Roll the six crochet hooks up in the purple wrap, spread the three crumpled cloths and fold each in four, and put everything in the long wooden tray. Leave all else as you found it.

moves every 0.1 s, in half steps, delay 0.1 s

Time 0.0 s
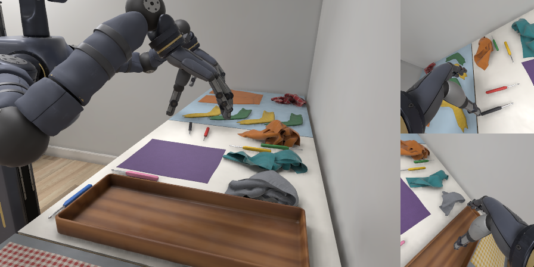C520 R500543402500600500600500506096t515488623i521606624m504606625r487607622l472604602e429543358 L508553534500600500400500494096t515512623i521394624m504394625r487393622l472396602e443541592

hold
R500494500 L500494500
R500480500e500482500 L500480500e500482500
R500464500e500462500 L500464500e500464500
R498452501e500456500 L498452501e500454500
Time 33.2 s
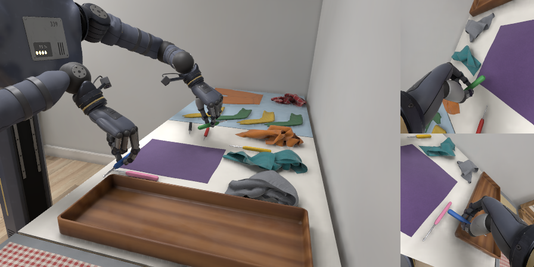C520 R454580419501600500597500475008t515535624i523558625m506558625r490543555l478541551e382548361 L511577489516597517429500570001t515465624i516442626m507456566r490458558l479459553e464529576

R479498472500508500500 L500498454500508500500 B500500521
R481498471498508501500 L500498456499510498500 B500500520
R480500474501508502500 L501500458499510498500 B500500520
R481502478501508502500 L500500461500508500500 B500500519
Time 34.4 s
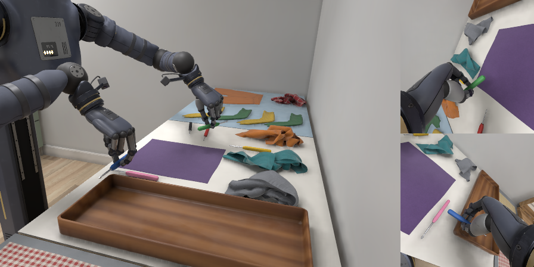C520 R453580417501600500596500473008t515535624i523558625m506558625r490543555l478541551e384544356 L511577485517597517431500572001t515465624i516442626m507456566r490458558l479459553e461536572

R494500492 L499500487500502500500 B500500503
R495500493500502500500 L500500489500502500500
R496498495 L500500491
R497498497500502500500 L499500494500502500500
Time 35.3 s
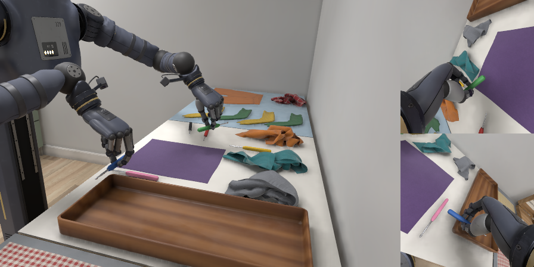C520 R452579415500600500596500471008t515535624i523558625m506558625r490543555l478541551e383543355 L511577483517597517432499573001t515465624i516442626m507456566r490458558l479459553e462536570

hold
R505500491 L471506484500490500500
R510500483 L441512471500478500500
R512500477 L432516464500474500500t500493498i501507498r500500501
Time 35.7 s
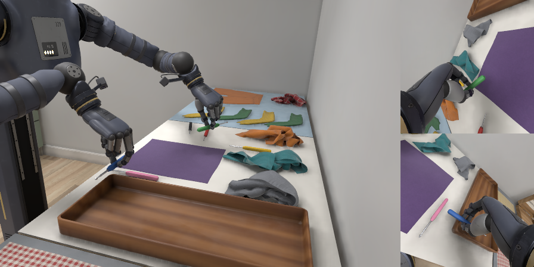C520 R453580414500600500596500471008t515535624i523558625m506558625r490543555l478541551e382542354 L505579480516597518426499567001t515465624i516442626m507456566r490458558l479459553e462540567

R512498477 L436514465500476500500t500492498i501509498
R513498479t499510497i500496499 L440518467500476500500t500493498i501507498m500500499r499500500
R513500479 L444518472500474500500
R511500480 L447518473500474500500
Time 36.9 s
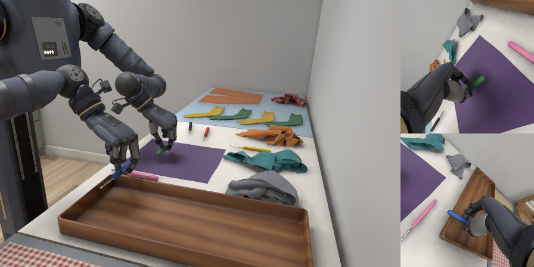C520 R457580406500600500596500471008t515535624i524558625m506558625r490543555l478541551e380538352 L474592465507597523404500529001t515465624i516442626m507456567r490458559l479459553e456559540

L497516499
L500512500
L500510500
L500506500
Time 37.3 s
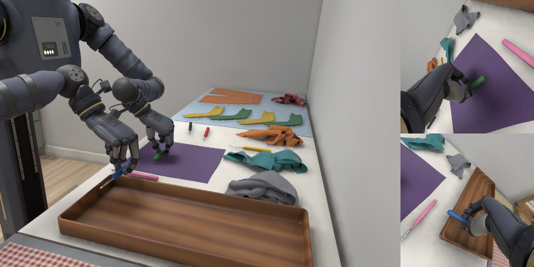C520 R457580406500600500596500471008t515535624i524558625m506558625r490543555l478541551e380538352 L473595465506597523404499528001t515465624i516442626m507456567r490458559l479459553e455560540

L500504500t501495499i501505499
Lt500498500i500502500
Rt501511497i499496499 Lt500501500i500499500
Lt500502500i500498500
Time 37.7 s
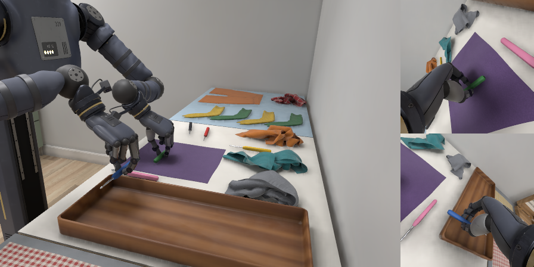C520 R457580406500600500596500471008t515535624i524558625m506558625r490543555l478541551e380538352 L473596465506597523404499528002t515465625i516441627m507456567r490458559l479459553e455560540

Lt500503499i500497499
Lt500504500i499496500
Li499495499m500501503r500501503l500501502
Li499497499m500501505r500502503l500500503
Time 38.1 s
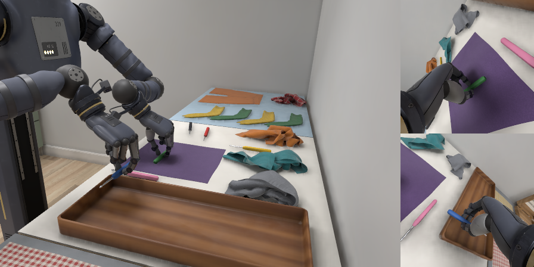C520 R457580406500600500596500471008t515535624i524559625m506558625r490543555l478541551e380538352 L473596465506597523404499528007t515469624i515438626m507456567r490458559l479459553e455560540

Lr500502504
Lm500501503r500501503l500500503
Lm500500502
Lm499500502r500500502
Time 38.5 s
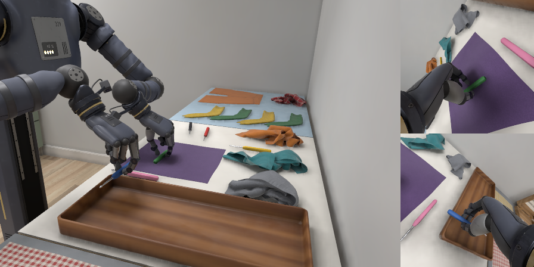C520 R457580406500600500596500471008t515535624i524559625m506558625r490543555l478541551e380538352 L473595465506597523404499528009t515470625i515436625m506457573r490460565l478460558e455560540

Lr500500502l500500501
Lm500500502
hold
L500498500l501501501
L500488500
L502476499
L502472499
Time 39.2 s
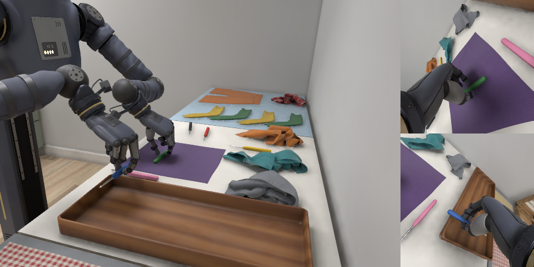C520 R457580406500600500596500471008t515535624i524559625m506558625r490543555l478541551e380538352 L473593465506597523404500528009t515470625i515435625m507457575r490460566l479461559e455559540

L503472501499502498500t500501500
L508476503501512497500
L517478508502524499500
L528478514502530499500
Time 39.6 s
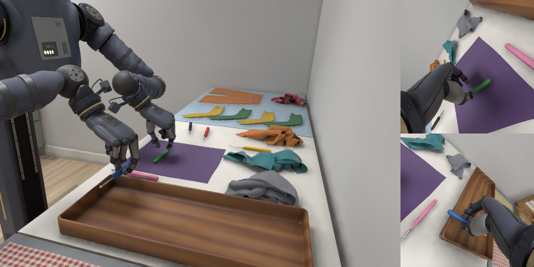C520 R457580406500600500596500471008t515535624i524559625m506558625r490543555l478541551e380538352 L475588465510597523407500537010t515471625i515435625m507457575r490460566l479461559e458557542

L537480519502530499500
L545480524502530499500e519460557
R502500505 L554480529502532499500e517454563
R515502539 L560482533502532499500e511454565
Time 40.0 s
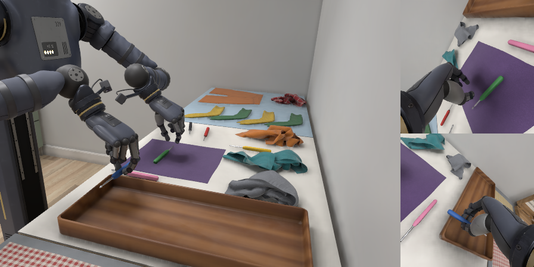C520 R457580406500600500596500471008t515535624i524559625m506558625r490543555l478541551e380539352 L484584469515596522417500555010t515471625i515435625m507457575r490460566l479461559e462548554

R530504574 L563484534501530497500
R537506589 L566488532499530498500
R536506587498500501500e582538562 L566490530500530500500
R532506582 L561492525502530499500
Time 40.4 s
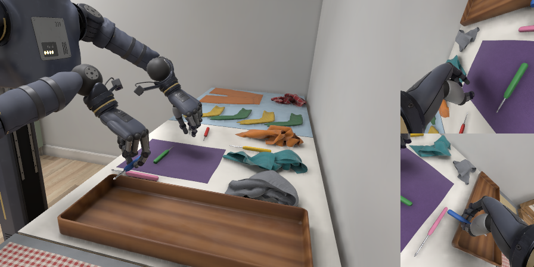C520 R463581421500600500596500471008t515535624i524559625m506558625r490543555l478541551e397548364 L498580476521596519432500573010t515471625i515435625m507457575r490460566l479461559e462539566

R529506577 L557494521501530497500
R528508573 L554500518501532497500
R528508569 L556502517501532497500
R526508565 L559506516501534497500
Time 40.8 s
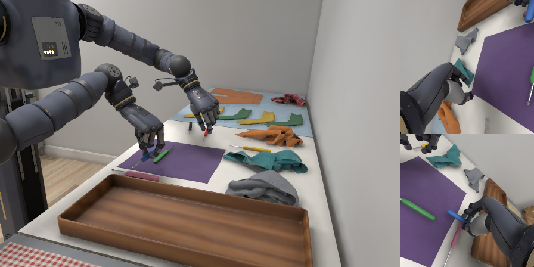C520 R471582440500600499596500471008t515535624i524559625m506558625r490543555l478541551e409554378 L512580481526595514454500589010t515471625i515435625m507457575r490460566l479461559e462533571

R524508559e540508550 L563508514499534498500
R521508554e535504544 L563512514499534498500
R520510550e527504543 L565512513501534497500
R515510544 L566512510501534497500
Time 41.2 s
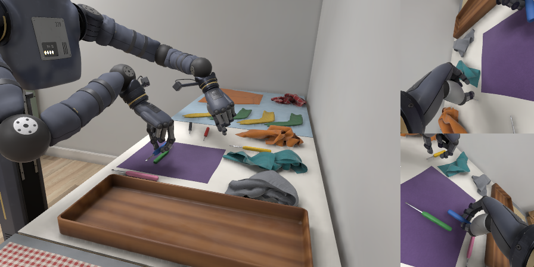C520 R476584452500600499596500472008t515535624i524559625m506558625r490543555l478541551e417555389 L527582484530595507478500598010t515471625i515435625m507457575r490460566l479461559e465530570

R512510538 L563514509499534498500
R513510534i499495498 L558516507499534498500
R512510532 L553518507501534497500
R508510529 L549518507500534496500
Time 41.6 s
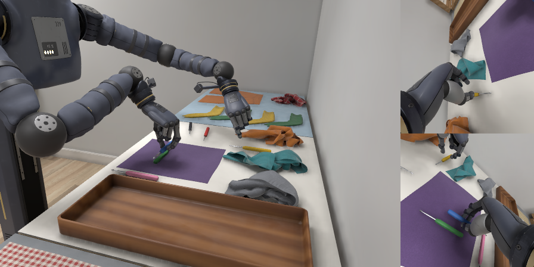C520 R478587460500600499596500471008t515535624i524558625m506558625r490543555l478541551e420556396 L540586485532595499503501600010t515471625i515435625m507457575r490460566l479461559e469531561

R508510527 L542516506500534496500
R509512526 L532516503501534497500
R508512523 L524516500501532497500
R506512519 L517516499501520497500
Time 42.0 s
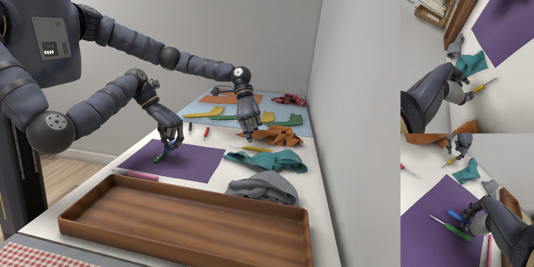C520 R480589465500600500596500472008t515535624i524558625m506558625r490543555l478541551e422557401 L547589486532594491525501597010t515471625i515435625m507457575r490460566l479461559e473531547

R505514517 L510514498
R504514514 L508512499
R501512508 L508514499
R500508504 L508516499
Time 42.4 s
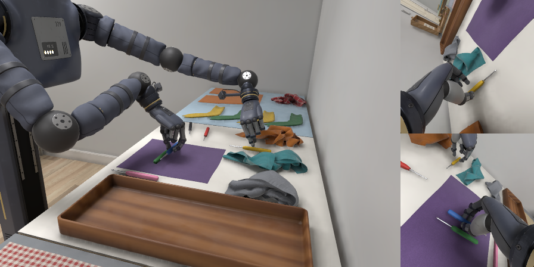C520 R481592469500600499596500472008t515535624i524558625m506558625r490543555l478541551e422558404 L550592485532594489531500595010t515471625i515435625m507457575r490460566l479461559e474531541

L505516498
L504516498
L502514499
L502510499
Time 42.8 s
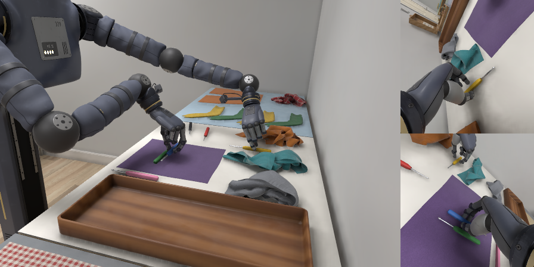C520 R481593469500600500596500472008t515535624i524558625m506558625r490543555l478541551e422558404 L551596485533594489531500595010t515471625i515435625m507457575r490460566l479461559e474532537

L500504500
hold
hold
R502502499 Lt500495500i500503501
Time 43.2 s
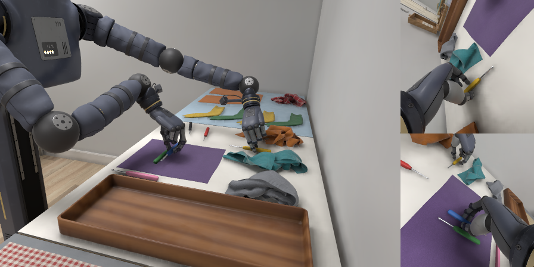C520 R481593469500600500596500472008t515535624i524558625m506558625r490543555l478541551e422558404 L551596485533594489531500595010t515471625i515435625m507457575r490460566l479461559e474532537

R502506499 Lt500494500
R499508498 Lt500494500i500505500
R500506500 Lt500494500i501507500
R502506499500502500500e504498498 Lt500495500i501507500
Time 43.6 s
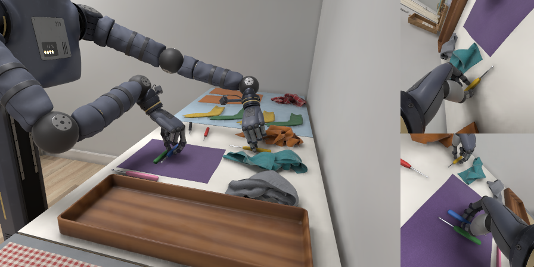C520 R481594469500600500596500471008t515535624i524558625m506558625r490543555l478541551e421559404 L551596485533594489531500595002t515465625i515439626m507457575r490460566l479461559e474532537

R502506499e504498498 Li500503500
R502506499e499500498 Lt501495498i501506498m500500499
R500506500t501508498i499496499m500495498 Lt501491497i502510496m500500497r500499498l500500498
R502504499t500503499i500499499m500498499 Lt501490496i502512495r500500497l501500497
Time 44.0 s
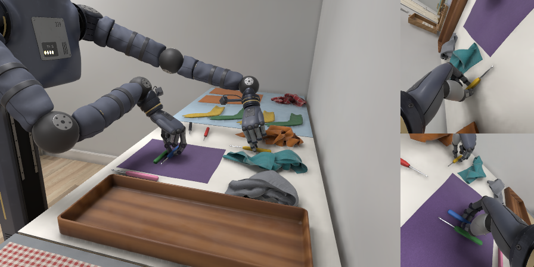C520 R482596469500600500596500471008t515535625i524558625m506558625r490543555l478541551e421559404 L551596485533594489531500595000t515464625i516441626m507457573r490460565l478461558e474532537

Rt500499500i500501500m500501500 Lt501494498i501507498m500500497
R503500501t500498500i500502500m500502500 L500500500t501495498i501506498m500500497r500500497l501499498
Rt500497500i500503500m500503500 Li501505498m500500497r500500497l500500498
Ri500503500m500503500 Lm500500497
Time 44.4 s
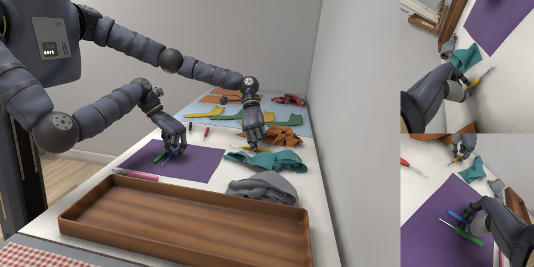C520 R482596469500600500596500471013t515532625i524561625m506560625r490543555l478541551e422559404 L551596485533594489531500595000t515464624i516441626m507457569r490460561l479460555e474532537

Ri500501500r500499502l500499501 Lm500500497r500499498l500500498
Ri500501500r500499504l501499504 Lm500499498l500499499
Rr500499503l501499503
hold
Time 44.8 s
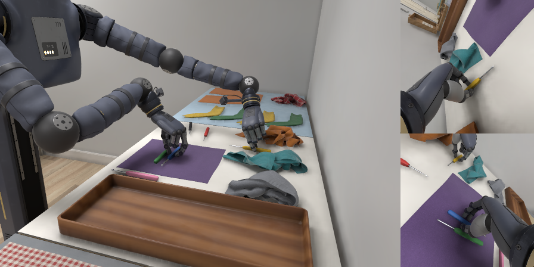C520 R482596469500600500596500471016t515531625i524562625m506562626r490542559l478540554e422559404 L551596485533594489531500595001t515464624i516441625m507456567r490459560l478460554e474532537

Rr500498504l501498503
R499498498m500501500r500497504
R499486498l501498503 L500494500
R502472499t500499500i500501501r500500502l500500502 L500488500
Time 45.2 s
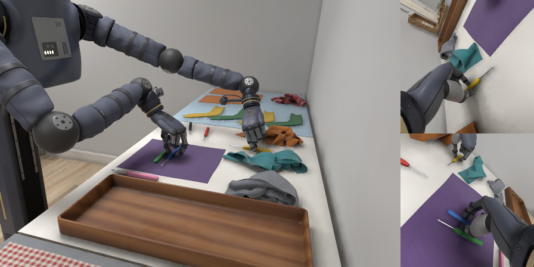C520 R482594468500600500596500471016t515531625i524562625m506563626r490539563l479538557e422558404 L551596485533594489531500595001t515464624i516441625m507456567r490459560l478459554e474532537

R500470500r500500502 L500486500
R499474498500498500500i500501500m500501500 L498486501
R497480493500486500500r500500502l501500501 L498486501
R494484487500472500500t500499500r500501501l501500501 L498486501500498500500
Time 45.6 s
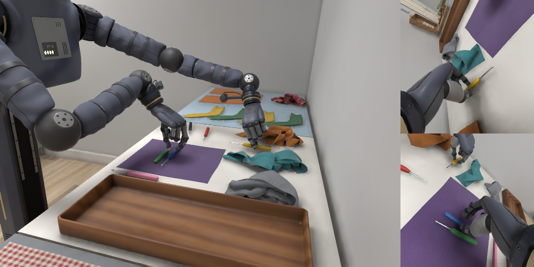C520 R482589468500600499597500475018t515530625i524563625m506564626r490539565l479538558e423557402 L551593485533594489530500595001t515464624i516441625m507456567r490459560l478459554e474531539

R491484480502466499500r500501501 L494486501500488500500
R488486473502466499500i500501500r500501501l500501501e489480439 L489486500500478500500
R483488466500466500500 L481484502500474500500e487498565
R480488461500464500500m500501500 L474482500500472500500
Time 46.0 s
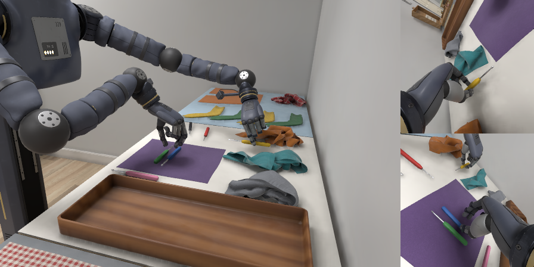C520 R479586461500600500600500504020t515530625i524564625m506564626r490540566l479539559e420553390 L548589485534594496514500599001t515464624i516441625m507456567r490459560l478459554e472532550

R479490457501464502500 L466482502500472500500
R480490454501466502500t500499500 L461482502498472501500
R479492457500466500500 L460482502498472501500
R480494459500466500500i500501500 L457484501500472500500t501493498i501507498r500499499
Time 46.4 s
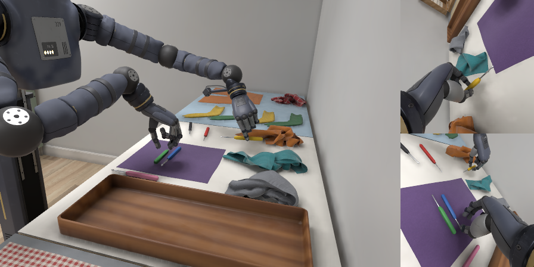C520 R475584453500600500596500527021t515529625i524564625m506565626r490540566l479539559e413548375 L540586486534594502496500600001t515464624i516441625m507456567r490459560l478459554e469530563

R481496462500466500500 L454486500500472500500t501492498i501508498m500500499l501500499
R482496464500466500500 L454488500498474501500t501491497i501509497m500500498r500499498l500499498
R482498469500466500500 L454492500499474503500t501489497i501510497m500500497r500499498
R483502470501466502500 L457496501499472503500i502511496r500499498l500499498
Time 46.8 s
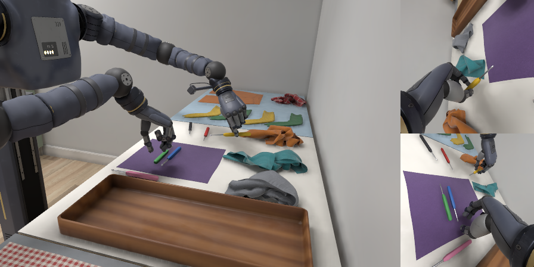C520 R470583444500600500584500554021t515529625i524565625m506565626r490540566l479539559e406542365 L529583487533594509473500596000t515464624i516442625m507456565r490458558l478458552e465528571

R481506471501466502500 L459498501500472500500t501488496m500499498r500499498
R482508469500466500500 L462500497500472500500i502512496
R481508471500466500500 L462500497500472500500
R481510471500468500500 L460500498500472500500t501490497i501510497m500500499e495510502
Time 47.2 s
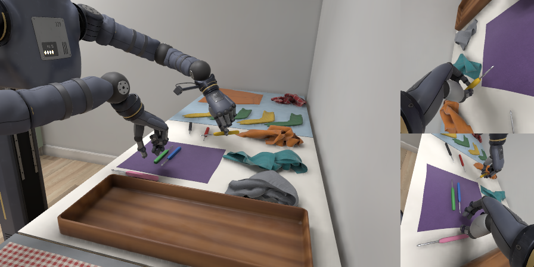C520 R466585438500600500568500574021t515529625i524565625m506565626r490540566l479539559e401537358 L520583486531594516454500589000t515463624i516442625m507455563r490457556l478458551e463531573

R482510473500468500500 L459500496500472500500t501492497i501509497
R483512477500466500500 L459502496501472502500t501490497i502510497
R485512480500466500500e493482490 L458502494501472502500t501491497i502509497
R488512483500466500500 L457502492500472500500t501490497i502510497
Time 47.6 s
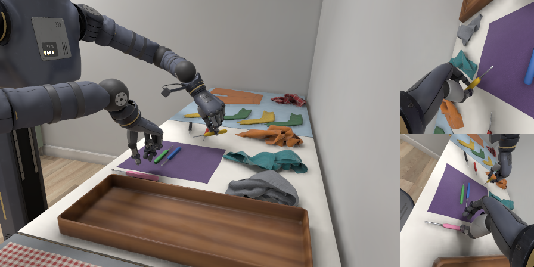C520 R463587433500600500550500587021t515529625i524565625m506565626r490540566l479539559e398533355 L512584486526594521438500578001t515464624i516441626m507455563r490457556l478458551e462534572

R491512489500466500500 L457502491500474500500t501491497i501509497
R492514492500468500500 L455504491500474500500t501492498i501508498
R496512495500480500500 L455504491500472500500t501491497i501509497
R497512499 L455506491500472500500t501495499i501505499m500501501
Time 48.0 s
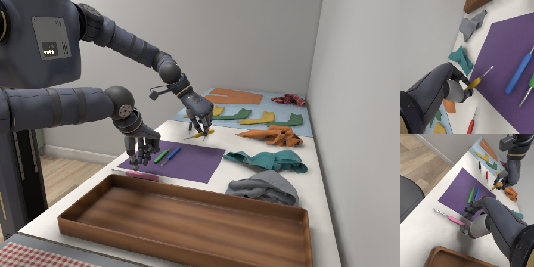C520 R461590431500600500530500595021t515529625i524565625m506565626r490540566l479539559e398532355 L501584484521594526421500562001t515464624i516441626m507455563r490457556l478458551e461539568

R498514501 L454506490500474500500m500501502r500500501l501501501
R498516501 L452508490501474502500m500501503r500501502l501501502
R498516501 L451508489501474502500i500506498
R498518501 L451510489502472499500
